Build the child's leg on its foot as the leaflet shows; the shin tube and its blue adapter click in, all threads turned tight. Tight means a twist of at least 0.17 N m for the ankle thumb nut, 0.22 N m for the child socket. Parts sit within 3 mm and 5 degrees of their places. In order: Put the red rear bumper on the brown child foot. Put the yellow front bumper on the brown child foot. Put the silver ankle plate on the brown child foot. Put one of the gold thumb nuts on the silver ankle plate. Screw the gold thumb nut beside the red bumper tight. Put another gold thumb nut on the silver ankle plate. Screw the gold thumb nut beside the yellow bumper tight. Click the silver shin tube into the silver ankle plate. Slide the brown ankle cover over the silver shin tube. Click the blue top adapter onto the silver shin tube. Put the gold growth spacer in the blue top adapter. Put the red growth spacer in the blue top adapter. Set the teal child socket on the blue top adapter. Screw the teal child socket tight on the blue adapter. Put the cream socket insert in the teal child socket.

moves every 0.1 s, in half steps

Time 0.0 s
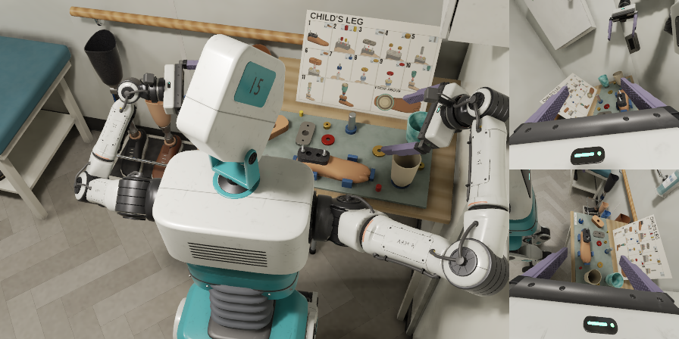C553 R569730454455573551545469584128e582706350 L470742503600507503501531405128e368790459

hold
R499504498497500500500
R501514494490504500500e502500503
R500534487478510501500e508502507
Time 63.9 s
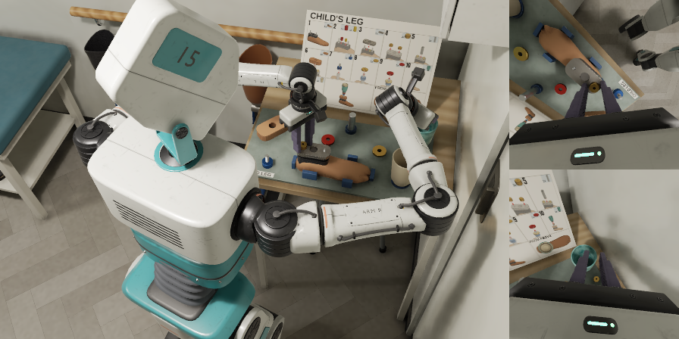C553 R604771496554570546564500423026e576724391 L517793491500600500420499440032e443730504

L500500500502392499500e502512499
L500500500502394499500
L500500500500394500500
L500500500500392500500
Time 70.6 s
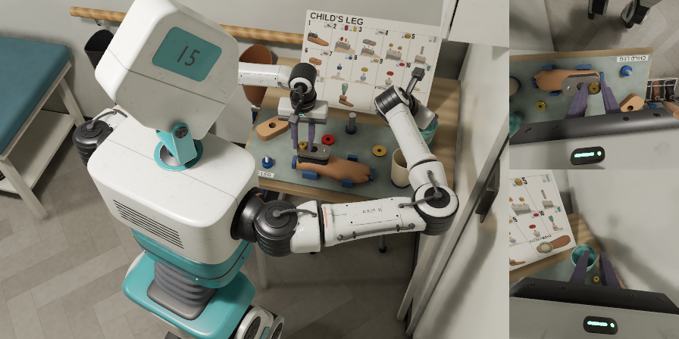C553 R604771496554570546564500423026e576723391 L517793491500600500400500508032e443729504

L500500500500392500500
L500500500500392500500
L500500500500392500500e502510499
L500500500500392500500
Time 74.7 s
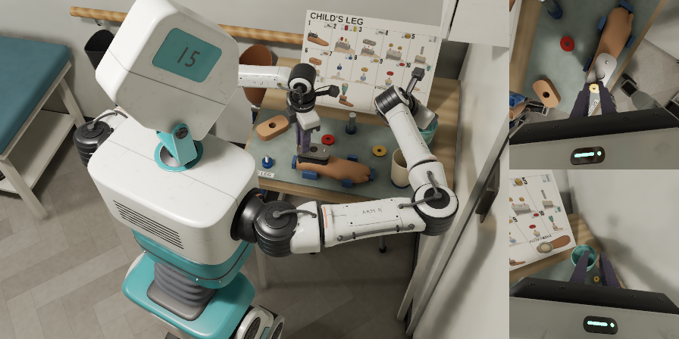C553 R604771496554570546564500423026e576724391 L517793491500600500524500403021e443732504

L500500500500606500500
L500500500500608500500
L500500500500608500500e500498500
L500500500500608500500
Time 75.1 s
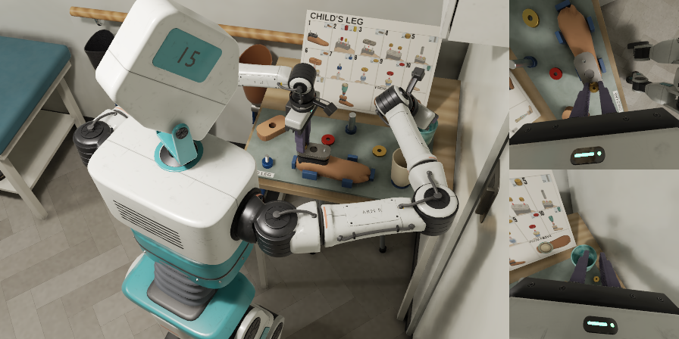C553 R604771496554570546564500423026e576724391 L517793491500600500445500416021e443731505

L500500500500608500500
L500500500500608500500
L500500500500608500500
L500500500500608500500
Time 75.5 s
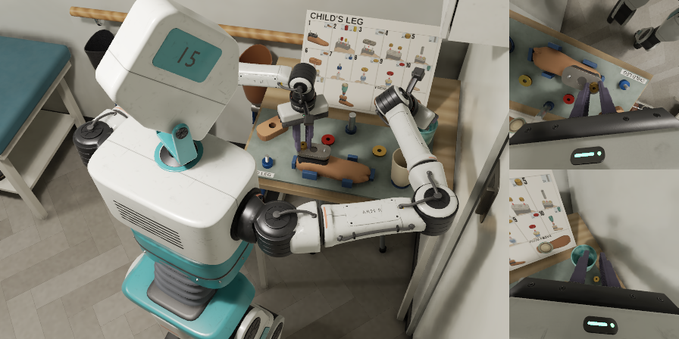C553 R604771496554570546564500423026e576724391 L517793491500600500404500473021e443730505

L500500500500608500500
L500500500500608500500
L500500500500608500500
L500500500500608500500
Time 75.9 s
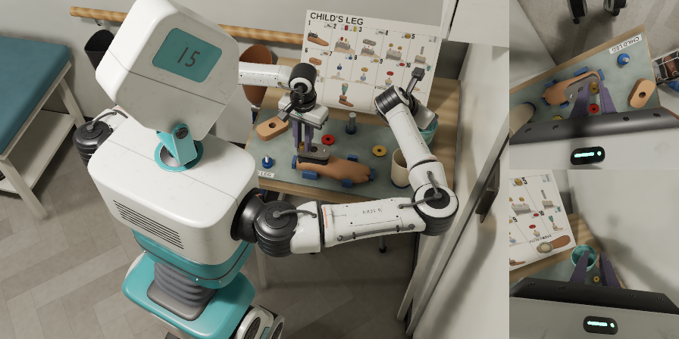C553 R604771496554570546564500423026e576724391 L517793491500600500421500561021e443729505

L500500500500608500500
L500500500500600500500
L500500500500562500500
L500500500500522500500
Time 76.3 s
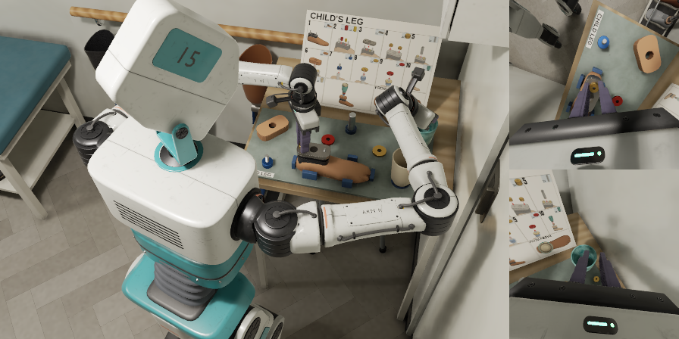C553 R604771496554570546564500423026e576724391 L517793491500600500476500597021e443728504

hold
hold
L500500500500500500511
hold
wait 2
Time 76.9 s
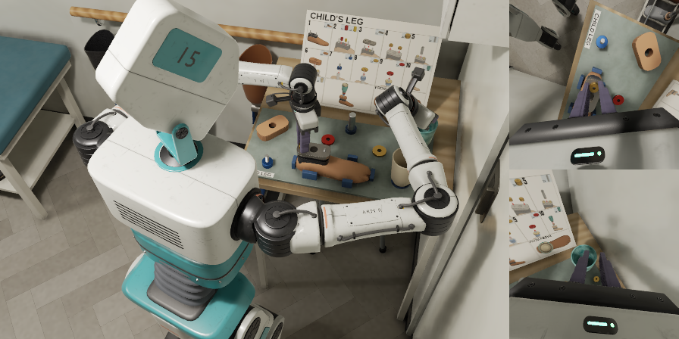C553 R604771496554570546564500423026e576724391 L517793491500600500478500597021e443728504

hold
hold
L500500500500492500500
L500500500500454500500
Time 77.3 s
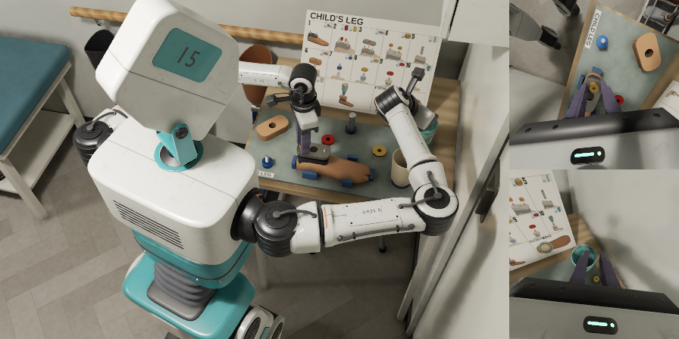C553 R604771496554570546564500423026e576724391 L517793491500600500475500597032e443728504

L500500500500416500500e496510501
L500500500500398500500
L500500500500394500500
L500500500500394500500
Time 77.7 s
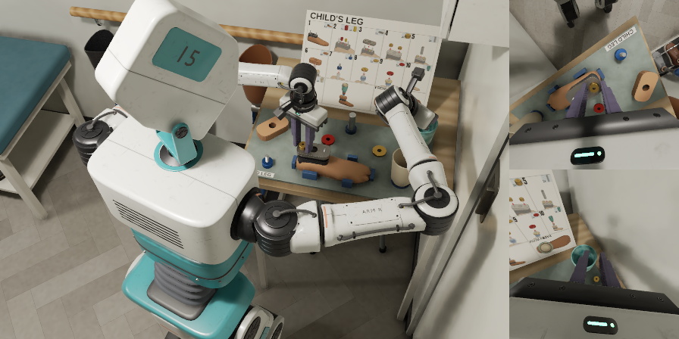C553 R604771496554570546564500423026e576723391 L517793491500600500418500557032e443729504

L500500500500394500500
L500500500500394500500
L500500500500394500500
L500500500500394500500
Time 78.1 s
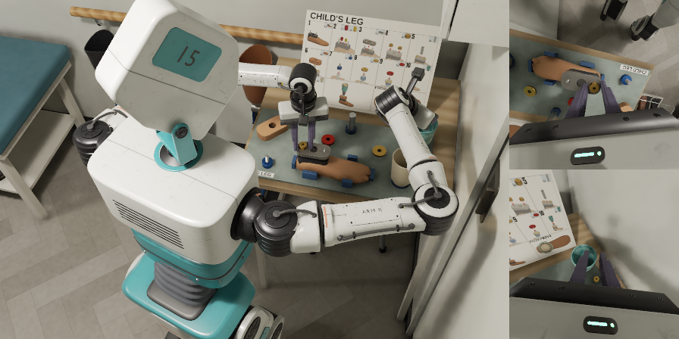C553 R604771496554570546564500423026e576723391 L517793491500600500401500490032e443730504

L500500500500394500500
L500500500500396500500
L500500500500396500500e502510499
L500500500500394500500
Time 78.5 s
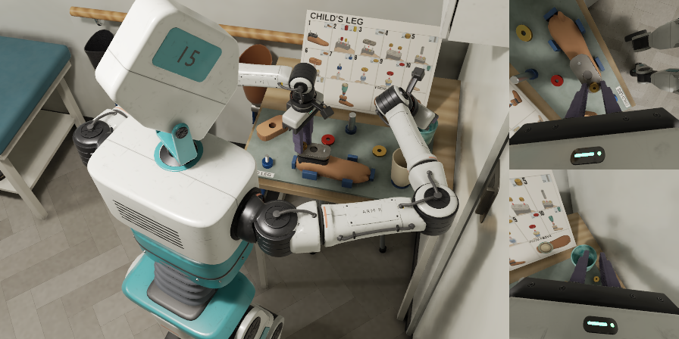C553 R604771496554570546564500423026e576724391 L517793491500600500438500421032e443731504

L500500500500394500500
L500500500500394500500
L500500500500394500500
L500500500500394500500
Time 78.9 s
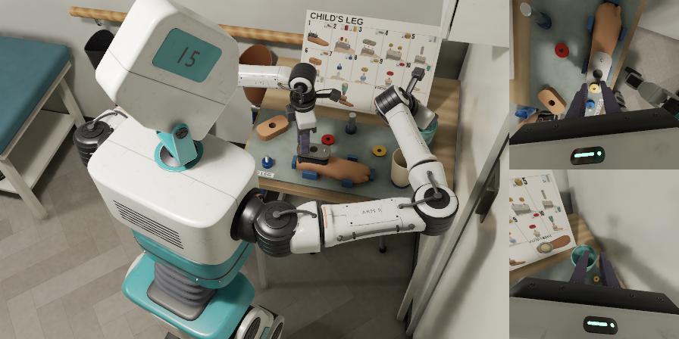C553 R604770496554570546564500423026e576724391 L517793491500600499524499403032e443732504

L500500500500394500500
L500500500501394502500
L500500500501394502500e502510496
L500500500500394500500
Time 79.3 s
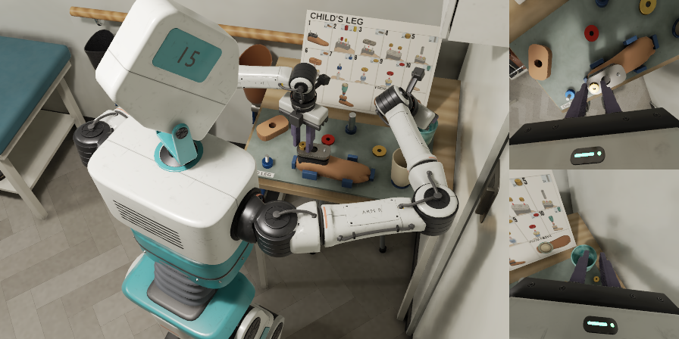C553 R604771496554570546564500423026e576724391 L517793491500600500587500451032e443734504

L499500498500396500500
L500500500500396500500
L502500499500402500500
L500500500500438500500
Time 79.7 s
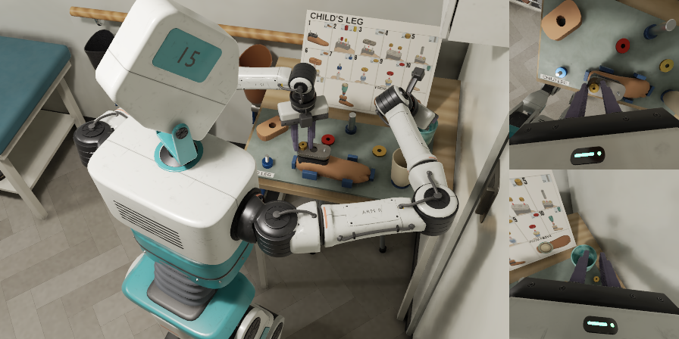C553 R604771496554570546564500423026e576724391 L517793491500600500597500526032e443735503

hold
hold
L500500500500500500483
hold
hold
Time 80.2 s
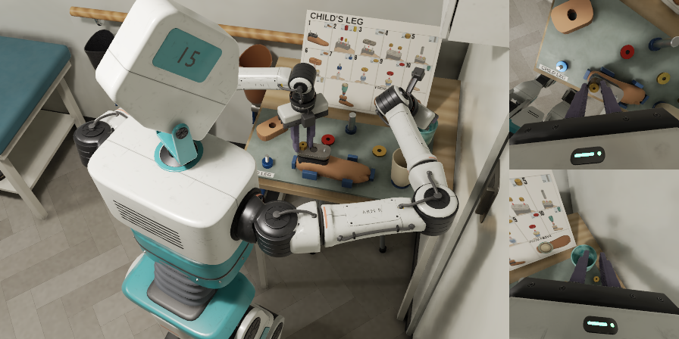C553 R604771496554570546564500423026e576724391 L517793491500600500594500535031e443736504

hold
hold
hold
L500500500500508500492
L500500500500544500500
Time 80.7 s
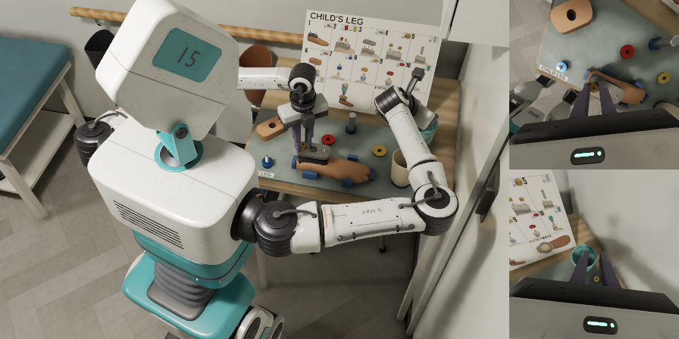C553 R604771496554570546564500423026e576724391 L517793491500600500594500533021e443736504

L500500500500584500500
L500500500500604500500
L500500500500606500500
L500500500500606500500
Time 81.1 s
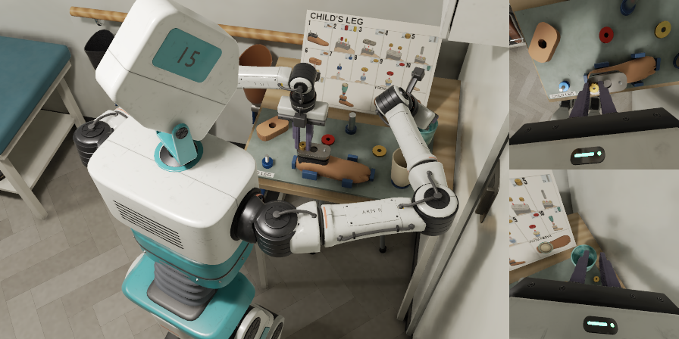C553 R604771496554570546564500423026e576724391 L517793491500600500593500463021e443734504

L500500500500608500500e500498500
L500500500500608500500
L500500500500606500500
L500500500500606500500
